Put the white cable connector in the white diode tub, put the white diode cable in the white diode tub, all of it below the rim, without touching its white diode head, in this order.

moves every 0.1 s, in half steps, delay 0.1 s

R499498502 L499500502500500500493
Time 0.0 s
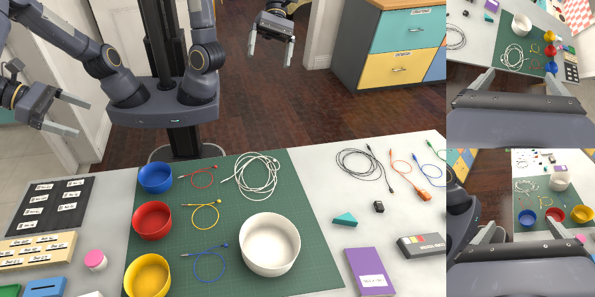C544 R406602386582556509511499401110e346546455 L528595439482565427408462489110e473533518

L492510492499504497500
L483526475498512495482
L470544454498520490500
L461558441499526488471
L457564435498530486500
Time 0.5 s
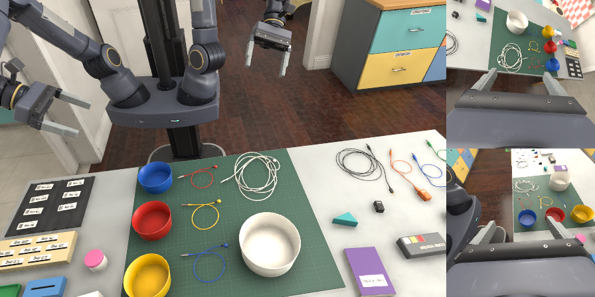C544 R406602386582556509511499401110e346546455 L523604430476566429406467501086e480533516

L456568432498532486483
L454570431496532485500
L456568432496530485489
L454568431496530485500
L455566434498530486489
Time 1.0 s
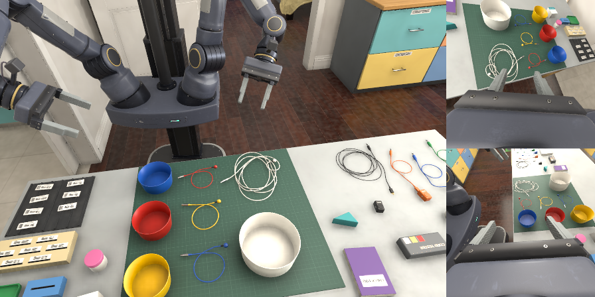C544 R406602386582556509511499401110e346546455 L511621412466568435406480528058e499533503

L456568432498530486500
L456568432496530485489
L457566433495530487500
L456568432496532485490
L459566434498528486500
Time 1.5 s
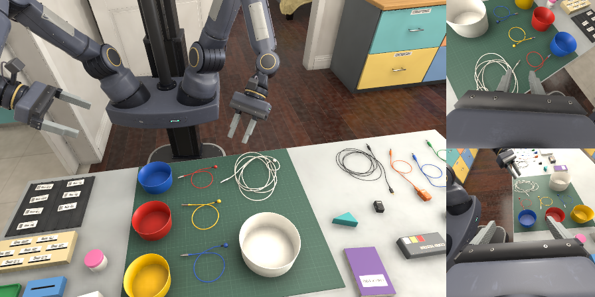C544 R406602386582556509511499401110e346546455 L500639395458571444416492553026e514539479

L460562438498528486496
L468552449496522489500
L478536462497518492500
L487520479498510495500
L494506493
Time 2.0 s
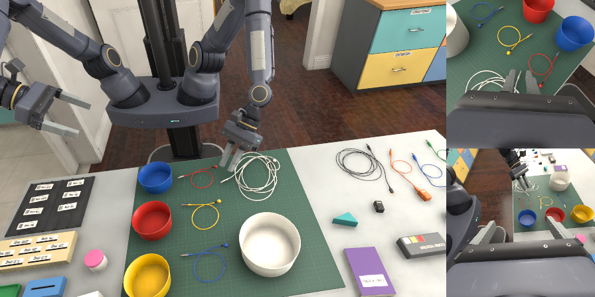C544 R406602386582556509511499401110e346545455 L493651383454574451427500568022e519547462

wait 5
L501498503
hold
hold
L499500502
L495516498500506500500
